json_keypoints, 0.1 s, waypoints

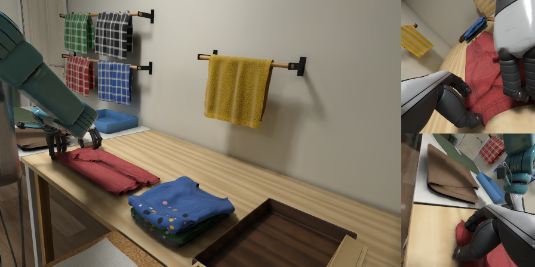R 365 212 15, 0 1 -100, 73 68 1, 51, tips 15 14 124, 21 80 126, 4 80 125. L 505 213 18, 3 -9 -100, -35 93 -10, 53, tips 16 -13 124, 21 -81 126, 4 -81 125. Base. Camera -101 -885 462, 76 59 -28, 63 -77 8
{"right": {"points": [364.8, 211.0, 135.2, 339.0, 187.6, 14.9, 391.2, 235.9, 15.4], "thumb": [14.7, 13.9, 124.4], "index": [21.2, 79.8, 125.7], "middle": [3.7, 80.0, 125.4]}, "left": {"points": [500.5, 223.7, 137.9, 491.8, 246.7, 14.8, 517.3, 178.3, 22.1], "thumb": [15.8, -12.6, 124.2], "index": [21.2, -80.8, 125.6], "middle": [3.9, -81.2, 125.4]}, "base": [0.0, 0.0, 0.000]}

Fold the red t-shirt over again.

{"right": {"points": [365.5, 210.7, 133.4, 343.3, 190.8, 13.3, 387.4, 231.5, 13.4], "thumb": [15.7, 22.9, 123.4], "index": [21.2, 73.9, 124.6], "middle": [4.5, 76.4, 124.3]}, "left": {"points": [500.4, 224.0, 132.8, 493.6, 241.6, 10.2, 515.2, 183.5, 16.5], "thumb": [16.0, -22.3, 123.2], "index": [21.3, -74.9, 124.6], "middle": [3.9, -78.2, 124.4]}, "base": [0.0, 0.2, 0.000]}
